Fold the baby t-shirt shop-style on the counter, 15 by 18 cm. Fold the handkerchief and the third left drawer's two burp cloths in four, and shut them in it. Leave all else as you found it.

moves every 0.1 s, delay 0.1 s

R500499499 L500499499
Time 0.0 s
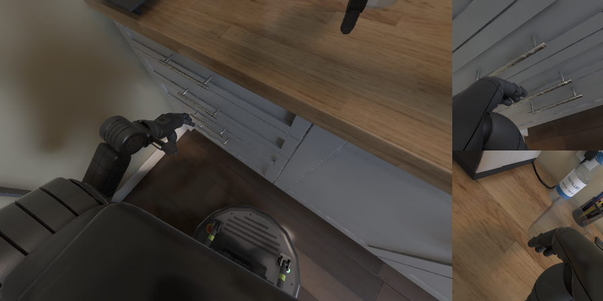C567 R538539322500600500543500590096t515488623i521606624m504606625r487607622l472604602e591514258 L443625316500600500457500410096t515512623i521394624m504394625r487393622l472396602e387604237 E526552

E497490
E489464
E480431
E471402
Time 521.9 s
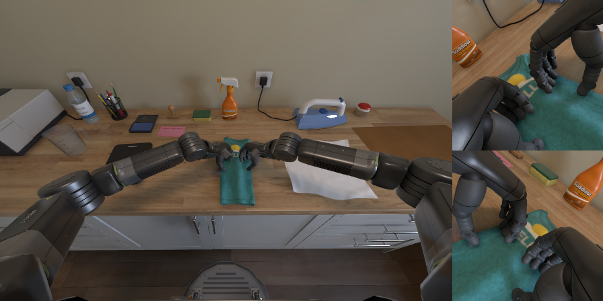C548 R517637357476597495458494590036t515522624i521572625m504572625r487572621l473575609e604576294 L497637357524597495458506410036t515479624i521428625m504429625r488427621l472425609e406593298 E500548

R500505498m500500501
R500504499 L499504499m500499501
Lt500500501
Rm500501501r500502501 L499503499
R501503498 Lm500498501
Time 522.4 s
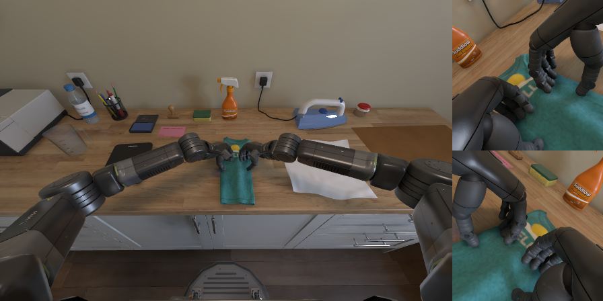C548 R517637357476597496458493590035t515521624i521572625m504571625r488572621l473575609e604577295 L497637357524597495457506410036t515479625i521428625m504428625r488427621l472425609e407593298 E500548

hold
Rt500499501
Rm500501501r500502501
Rr500503501 Lm499498501
Lr499499501
Rm499502501
Rt500506499i500495500m500495500r500496500l500495500 Lt500494499i500505500m500504500r500505500l500505500
Rr500495500 L499503499m500505500r500506500
Rt500506500i500495500m500495500l500495500 Lt500494500i500505500l500505500
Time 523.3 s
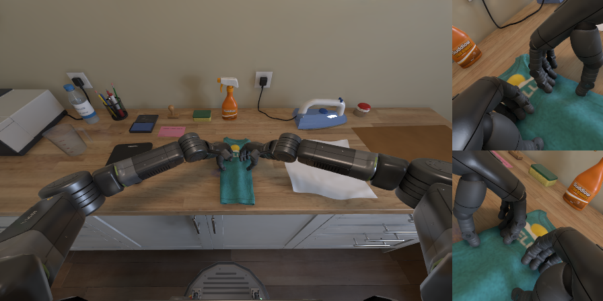C548 R517637357476597496458493590029t515525624i521569625m504569625r488570622l473571609e604576295 L497637357524597495457506410029t515475624i521431625m504431625r487430622l472429609e407593298 E500548

Rt500504500i500495500m500495500r500495500l500495500 Li500505500m500504500r500505500l500505500
Rt500504500i500495500m500495500r499495500l500495500 Lt500497500i500505500m500504500r500505500l500505500
R501503497t500505500i500495500l500495500 Lt499495500i500505500m500504501r500506500l500505500
Ri500495500m500496500r500496500l500495500 Li500505500m500504501r500505500l500505500
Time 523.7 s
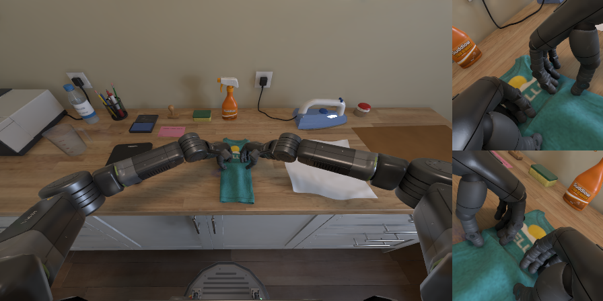C548 R517637357476597496458493590019t516530624i521563625m504564625r487565621l472565609e604576294 L498637357524597495457506410020t515471625i521437625m504436625r487436622l472435609e407593298 E500548

Rt499504500i500495500m500496500r500496500l500495500 L499503498t500495500i500505500m500504501r500506500l500505500
Rt499505500i500495500m500496501r500496500l500495500 Lt500495500i500506500m500505500r500506500l500505500
Rt500505500i500494500m500496501r500496500l500495500 Lt500495500i500506500m500505500r500506500l501505500
Rt500506500i500494500m500496500r500496500l500495500 Lt500494500i500506500m500505500r500506500l501505500
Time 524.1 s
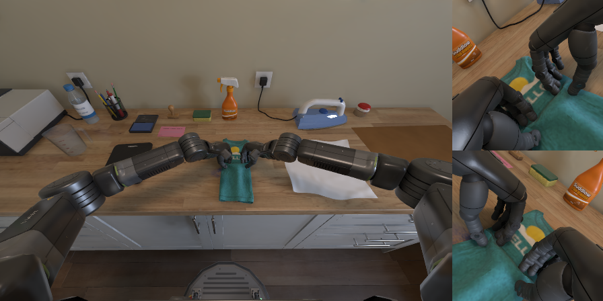C548 R517637357476597496458493590009t515535625i521557626m505560625r488561621l472559609e604576294 L498637357524597495457506410009t515466625i521443626m504441625r487442622l472441609e407593298 E500548

Rt500506500i500494500m499495500r500496500l500495500 Lt500494499i500507499m500505500r500506500l500505500
Rt500506499i500493499m499495500r500496500l500494500 Lt500493499i500507499m500505500r500506500l500505500
Rt499507499i500492498m500495500r500496500l500494500 Lt499493499i500507498m500505500r500506499l500505500
Rt499509499m500500499r500496500l501495500 Li499507498m500505500r500506499l500505500
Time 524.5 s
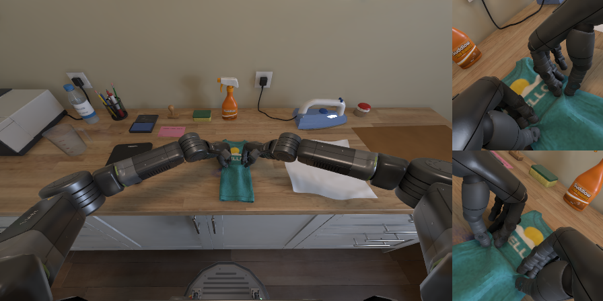C548 R517637357476597496458493590003t516537625i521553626m504556626r488556621l472552610e604576295 L498637357524597495457506410002t516463625i522447626m504446626r487448622l472448609e407593298 E500548

Rt500509497m500498499r500492500 Lt499498499i499503499m500506500
Rt501517493i499490496m500496498r500492500 L498503498t500492498i499504499m500502499
Rt502524489i498485494m500493498r500493500 Lt501483495i499509497m500503498
Rt502526489i498485494 Lt502475491i499513495m500505497
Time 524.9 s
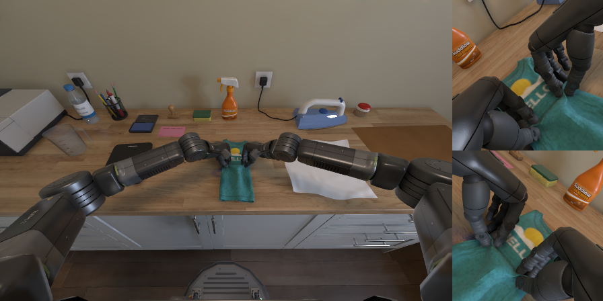C548 R517637357476597495458494590000t516539625i522553626m504555625r488548622l473549609e604576294 L498637357524597495457506410000t516462625i522447626m504448626r487452621l472451609e407593298 E500548

Rt502525490 Lt502474490i498515494m500506497
hold
L498504498m501506497
Lt502476490
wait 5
L498503499
hold
hold
hold
L498504499
hold
hold
hold
hold
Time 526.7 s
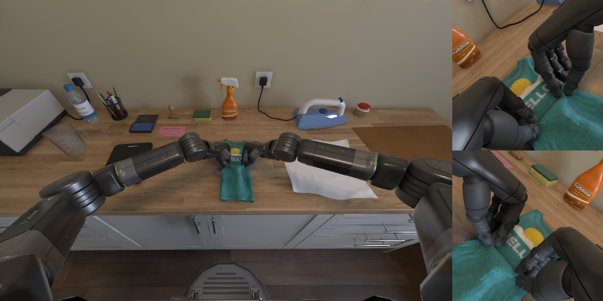C548 R517637357476597495458494590000t516540625i523553626m504555625r488547622l473549609e604576295 L498637357524597495457506410000t515460625i520446627m504448625r487453621l472451609e407593298 E500548

hold
R501499498 L497499499
R501494499 L497494499
R501486500499501500500 L498486500
R501479502499501500500 L498478501
R501473503 L499473503
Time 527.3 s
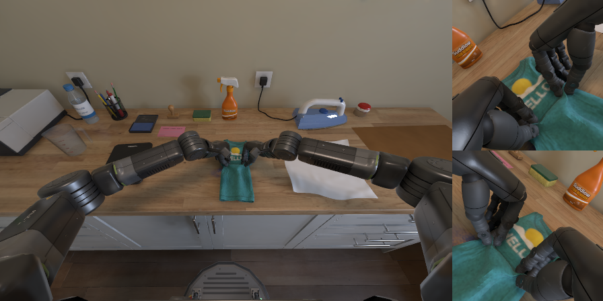C548 R517634357476597494458495591000t516540625i523553627m503555625r488547622l473549609e604574294 L497634357524597494458505410000t515460625i520446627m504449625r487453621l472451609e406591299 E500548

R500471506501500499500 L499471505501500500500
R500471509502500499500 L499471508503500500500
R499472512503500500500 L499472511504500500500
R500475514504500500500 L499474514503500500500
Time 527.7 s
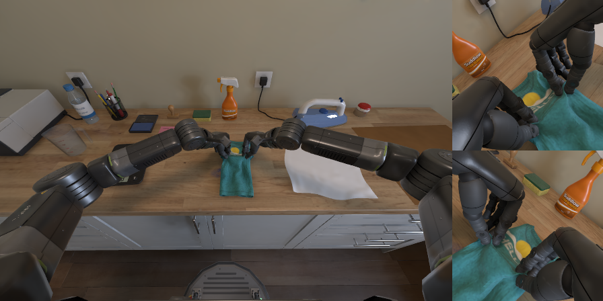C548 R517623360476597496459494591000t516540625i523553627m503555625r488547622l473549609e604569296 L497623360524597497458508410000t515459625i520446627m504449625r487453621l472451609e406586301 E500548

R500476515504500500500e496489506 L499475516503500500500
R500476517504500500500e495488507 L499476517504500500500
R500476517504500500500e495487507 L499477517504500500500
R500477517504500500500e494490507 L500477517504500500500
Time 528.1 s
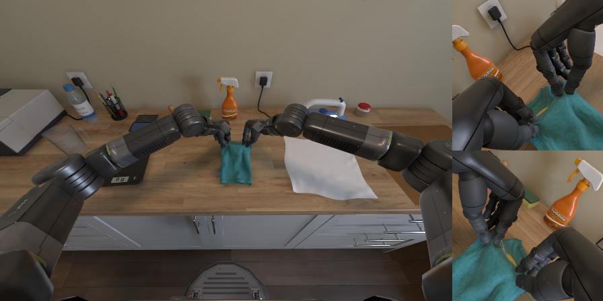C548 R517614367476597501458489590000t516540625i523553627m503555625r488547622l473549609e603565298 L497614367524597501458512410000t515459625i520446627m504449625r487453621l472451609e408582304 E500548

R500477518503500500500 L500477518503500500500
R500478519503500500500 L499478518503500500500
R500478520503500500500 L499478519503500500500e507485508
R499480520503500500500 L499479520503500500500
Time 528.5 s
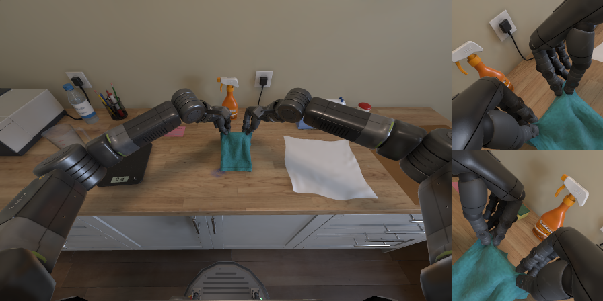C548 R517606374476597504458486590000t516540625i523553627m503555625r488547622l473549609e601562300 L497606374524597505458515411000t515459625i520446627m504449625r487453621l472451609e410578307 E500548

R499480520503500500500 L499480521503500500500
R500482519503500500500 L499482519503500500500
R500484517503500500500 L499484517503500500500
R500488514 L499488514503500500500
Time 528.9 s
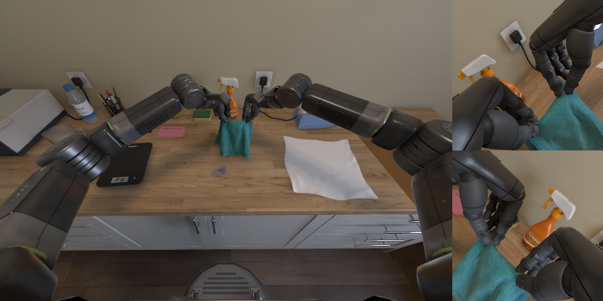C548 R517598383476597508458482589000t516540625i523553627m503555625r488547622l473549609e596559304 L497598383524597509457519411000t515459625i520446627m504449625r487453621l472451609e414572310 E500548

R500491510502500500500 L499491510
R500494505 L499494504
hold
L499499499
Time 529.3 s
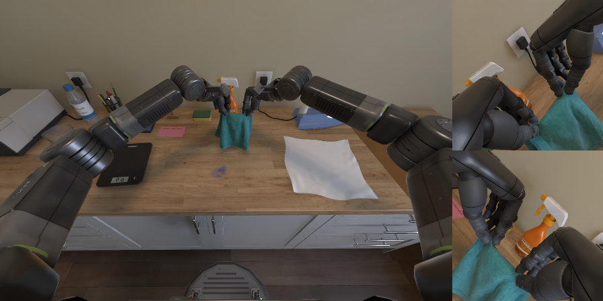C548 R517595387476597510458480589000t516540625i523553627m503555625r488547622l473549609e595558305 L497595387524596511457520412000t515459625i520446627m504449625r487453621l472451609e416571311 E500548

hold
hold
hold
hold
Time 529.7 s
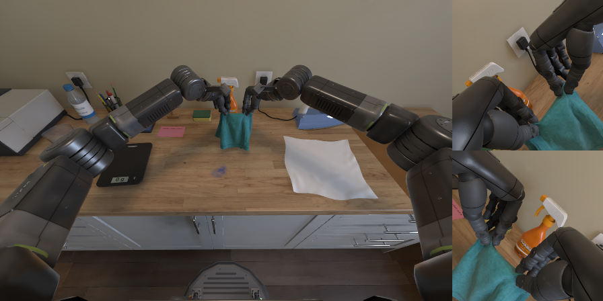C548 R517595387476597510458480589000t516540625i523553627m503555625r488547622l473549609e595558305 L497595387524596511457520412000t515459625i520446627m504449625r487453621l472451609e416571311 E500548

hold
hold
hold
hold
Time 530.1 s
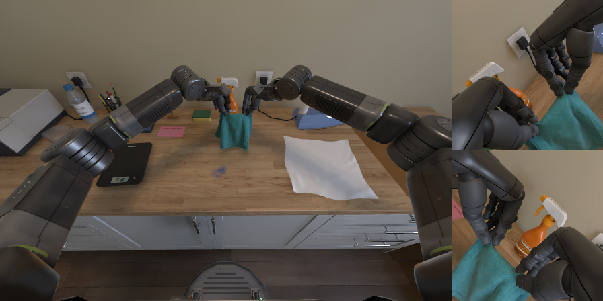C548 R517595387476597510458480589000t516540625i523553627m503555625r488547622l473549609e595558305 L497595387524596511457520412000t515459625i520446627m504449625r487453621l472451609e416571311 E500548

hold
hold
hold
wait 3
R500499498501500499500 L499498499501500500500
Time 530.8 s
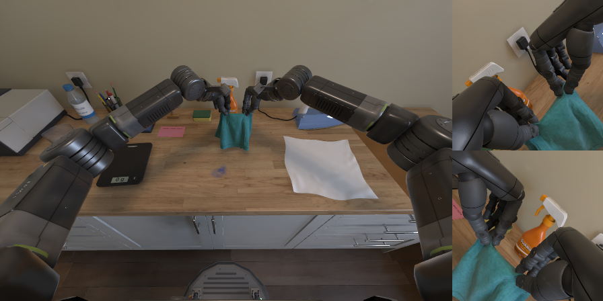C548 R517595387476597510458480589000t516540625i523553627m503555625r488547622l473549609e595558305 L497595387524596511457520412000t515459625i520446627m504449625r487453621l472451609e416571311 E500548

R500499498503500499500 L499498498503500500500
R500499498505500500500 L500499498505500500500
R500499497506500500500 L500500497506500500500
R500499497506500500500 L500499497507500500500
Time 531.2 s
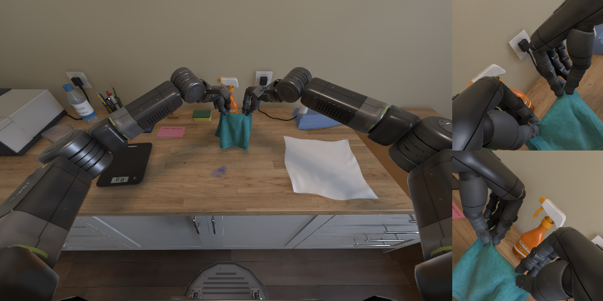C548 R517595387476596515458476588000t516540625i523553627m503555625r488547622l473549609e596559304 L497595387524596515458524413000t515459625i520446627m504449625r487453621l472451609e415572310 E500548

R499499496507500500500 L500499496507500500500
R499500496508500500500 L500500496507500500500
R499500495508500500500 L500500496508500500500
R500500495508500500500 L500500495508500500500
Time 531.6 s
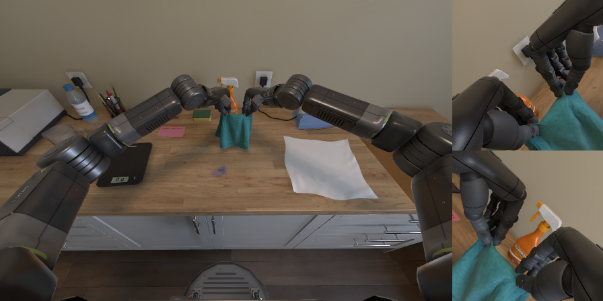C548 R517595386477594525458467585000t516540625i523553627m503555625r488547622l473549609e599561302 L498595386524594526458534416000t515459625i520446627m504449625r487453621l472451609e412575308 E500548

R500500495508500500500m501494497 L500500495508500500500
R499500494508500500500e506505495 L499501495508500500500
R499500494508500500500 L499500495508500500500e495506496
R499500494508499500500 L499501494508500500500e494506495
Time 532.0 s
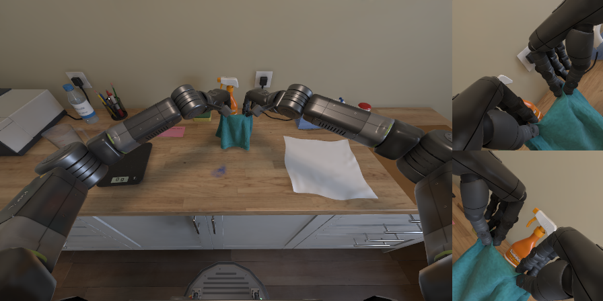C548 R517596385477590536458458580000t516541625i523553627m504555625r488547622l473549609e601564300 L498595385524590536458543420000t515459625i520446627m504449625r487453621l472451609e410578306 E500548

R500500494508499500500 L500501493508500500500
R500502492508500500500 L500503492508500500500
R500504490507500500500 L500503490507500500500
R499504488508500500500 L499504488507500500500
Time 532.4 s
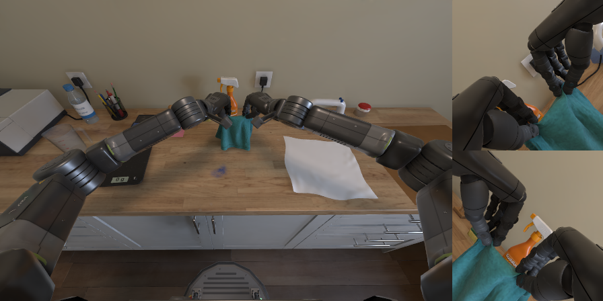C548 R517597383476586545458449575000t516541625i523553627m504555625r488547622l473549609e603569297 L498597383524586545458551425000t515459625i520446627m504449625r487453621l472451609e408583304 E500548

R499505486508500500500 L499505486508500500500
R500506485508500500500 L499506485508500500500
R500506484507500500500 L500506484507500500500
R500507482505500500500 L500507483
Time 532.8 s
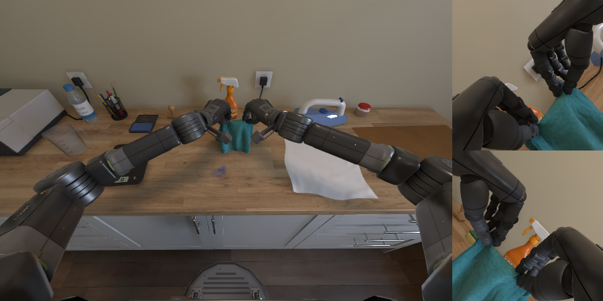C548 R517599378476581554458441569000t516541625i523553627m504555625r488547622l473549609e606577292 L498599378524581554458559431000t515459625i520446627m504449625r487453621l472451609e406589300 E500548

R500507481 L499508481502500500500
R500508480 L499508480
R499508480 L500508480
R499510480 L500509481e496507492
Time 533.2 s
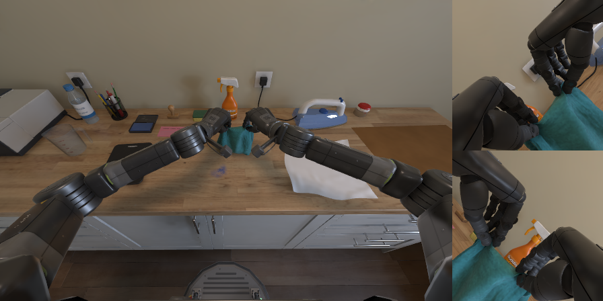C548 R517603370476580556458440568000t515541625i523553627m504555625r488547622l473549609e608581288 L498603370524580556458560432000t515459625i520446627m504449625r487453621l472451609e404594296 E500548

R500511481 L499511482e495507492
R500512483 L499512482e496509491
R500514484 L500513483e497511490
R499512485 L500512485e498510491
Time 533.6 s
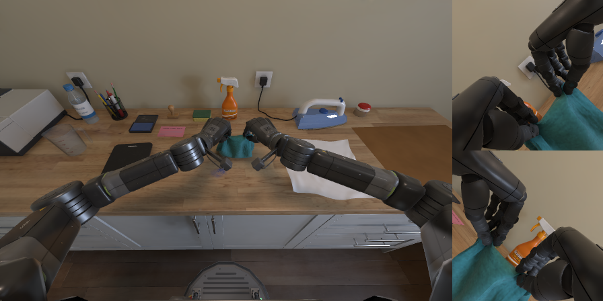C548 R517608364476580556458440568000t515541625i523553627m504555625r488547622l473549609e609585284 L498608364524580555458560432000t515459625i520446627m504449625r487453621l472451609e403598292 E500548

R500512487 L500512487e498509491
R500509490 L499510490e499507493
R500507493 L499507493e499504495
R499503496
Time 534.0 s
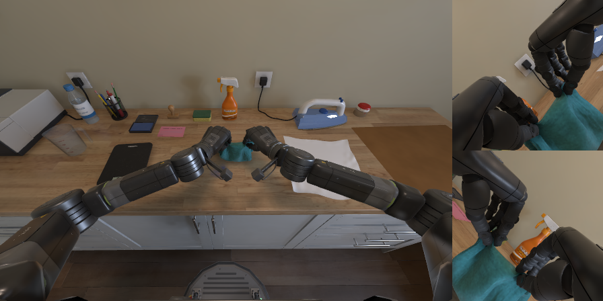C548 R517612360476580556458440568000t515541625i523553627m504555625r488547622l473549609e610588282 L498612360524580555458560432000t515459625i520446627m504449625r487453621l472451609e402600290 E500548

hold
hold
R500499499
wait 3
R501499499
hold
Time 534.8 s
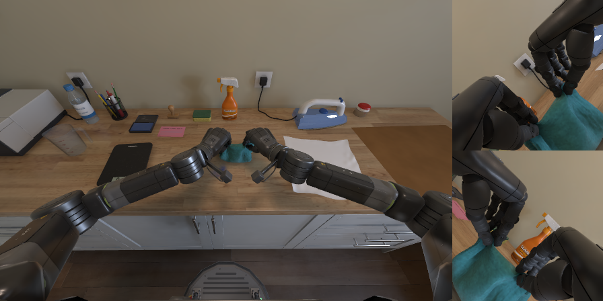C548 R517613360476580556458440568000t515541625i523553627m504555625r488547622l473549609e610588281 L498612360524580555458560432000t515459625i520446627m504449625r487453621l472451609e402601289 E500548

hold
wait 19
R500501496 L500501496
R499504494 L500504494
R499506491 L499507491
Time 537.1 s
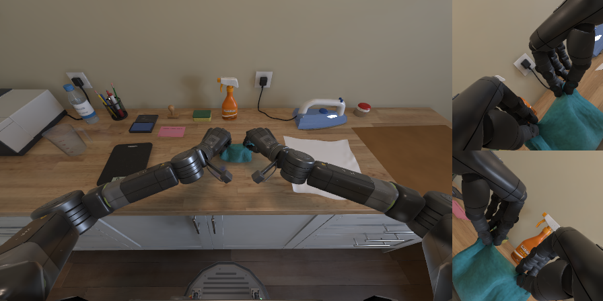C548 R518613359476580555458440568000t515541625i523553627m504555625r488547622l473549609e610589280 L498613359524580555458560432000t515459625i520446627m504449625r487453621l472451609e402601288 E500548

R499508489e502503495 L499509489
R499511486 L499511487
R499512486 L499511486
R499512485 L499512485
